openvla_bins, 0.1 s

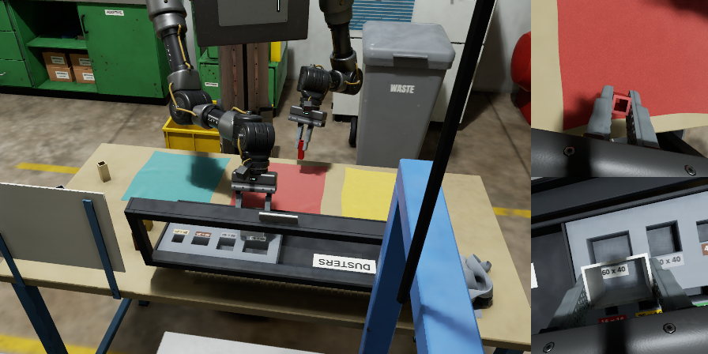R -33 104 1147, -6 98 21, -99 -8 11, 60. L 116 -100 1437, -19 95 23, -90 -26 36, 15. Base. Camera 884, 0 -80 -60

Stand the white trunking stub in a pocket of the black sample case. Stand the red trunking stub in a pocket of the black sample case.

129 128 128 128 128 128 130 128 128 128 128 128 128 27 128 128 128
